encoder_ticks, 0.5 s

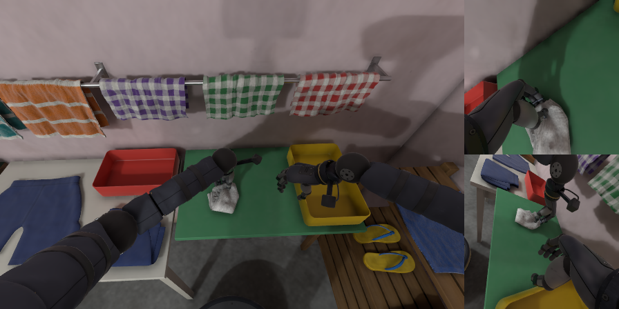R joints 43 58 -68 107 72 -43 -16, 469 -190 933, 0 0 -100, 53 85 0, 44, tips 15 18 124, 21 76 126, 4 77 125, -13 77 121, -27 79 109. L joints 40 8 -59 73 19 -80 62, 544 16 849, -28 -5 -96, -94 -18 28, 4, tips 17 -41 121, 21 -60 125, 4 -59 125, -13 -56 122, -28 -58 109. Torso joints 827. Base. Head 0 50. Camera 127 0 1534, 64 0 -77, 0 -100 0
2542,2710,1276,3268,2862,1558,1871,44,15,18,124,21,76,126,4,77,125,-13,77,121,-27,79,109,2499,2136,1380,2874,2259,1135,2758,4,17,-41,121,21,-60,125,4,-59,125,-13,-56,122,-28,-58,109,827,0,0,2048,2048,2618

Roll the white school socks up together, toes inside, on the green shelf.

2542,2710,1276,3267,2862,1558,1871,44,15,18,124,21,76,126,4,77,125,-13,77,121,-27,78,109,2481,2152,1364,2923,2209,1140,2793,0,17,-51,117,20,-50,122,4,-56,123,-13,-55,122,-28,-57,109,827,0,0,2048,2049,2618
